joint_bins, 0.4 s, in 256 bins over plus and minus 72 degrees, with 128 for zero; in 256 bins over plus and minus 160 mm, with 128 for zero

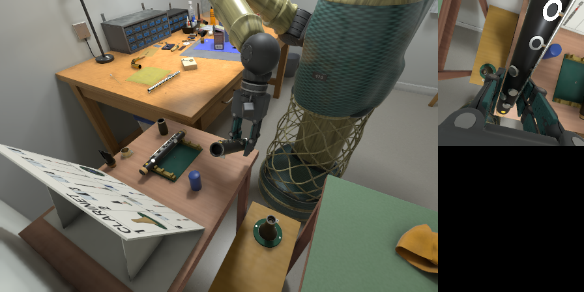R joints 127 22 58 110 103 57 63, 711 44 973, 28 8 -96, 28 -96 0, 31. Torso joints 547. Base. Camera 1033 312 1369, -47 -54 -69, -73 68 -4

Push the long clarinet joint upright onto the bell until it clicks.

131 115 123 143 81 116 182 1 128 128 128 128
